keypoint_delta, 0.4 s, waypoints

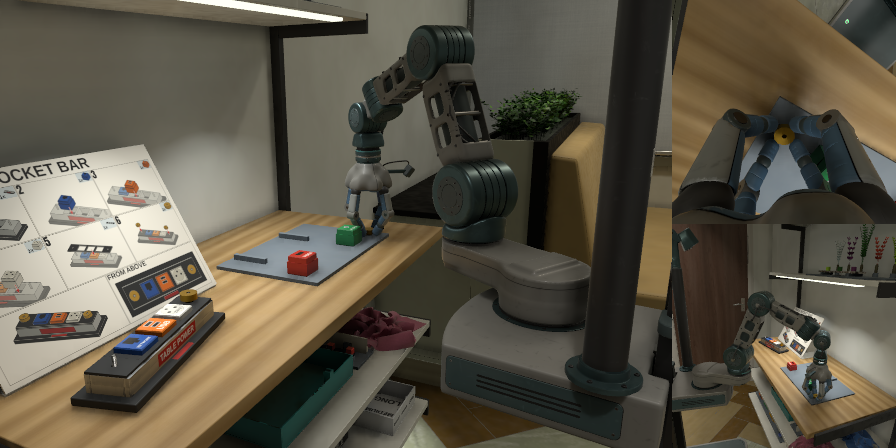R 70 364 1304, 0 100 0, -67 0 -75, 29, tips 0 -24 157, 23 0 157, 0 24 157, -23 0 157. Base. Camera 392, -1 26 96, 100 2 0

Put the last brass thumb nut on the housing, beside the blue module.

R500500500485500483515500517t500510496i484500493m500484493r516500493 B500500500
